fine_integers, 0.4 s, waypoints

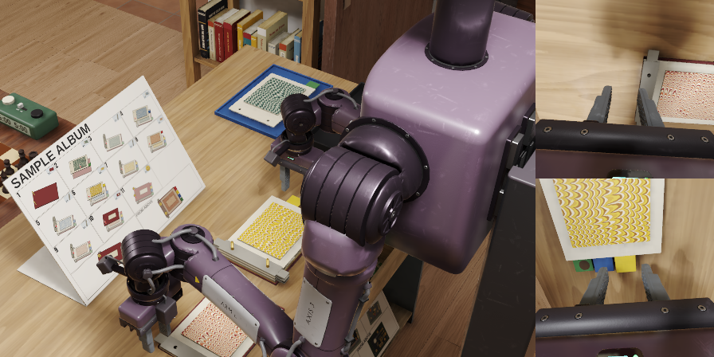R 450 -257 57, 0 0 -100, 100 1 0, 45. L 417 253 97, 0 0 -100, 0 -100 0, 35. Base. Camera -229 843 1204, 43 -62 -65, -83 -56 0
44952,-25682,5662,-22117,-22268,9,4507,41695,25298,9696,-31404,-40,43,3466,0,0,0

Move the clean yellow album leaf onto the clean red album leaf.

45124,-25739,3012,-22142,-22275,25,4507,41687,25349,9680,-31403,-39,45,3466,2,-14,1
